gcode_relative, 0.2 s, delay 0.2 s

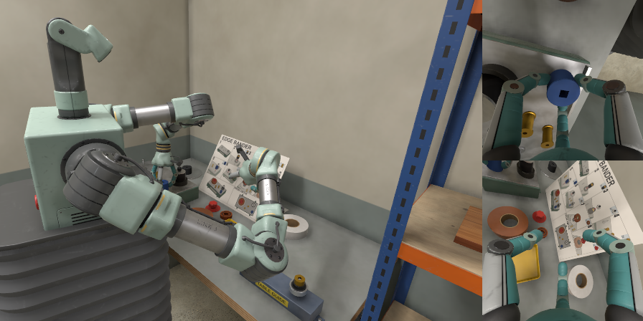R 538 38 1042, 25 78 -57, 95 -30 0, 72, tips 0 -44 147, 38 22 147, -38 22 147. L 329 371 909, -10 -10 -99, -49 -86 14, 43, tips 0 29 146, 26 -15 146, -26 -15 146. Base. Camera 0 -767 1486, 50 79 -36, 85 -52 5

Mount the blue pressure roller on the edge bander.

T1 G91 G1 X0.0 Y0.0 Z0.0 A0.0 B0.0 C0.0 S71.7
T2 G91 G1 X0.1 Y0.2 Z-2.9 A0.0 B0.0 C0.0 S28.5
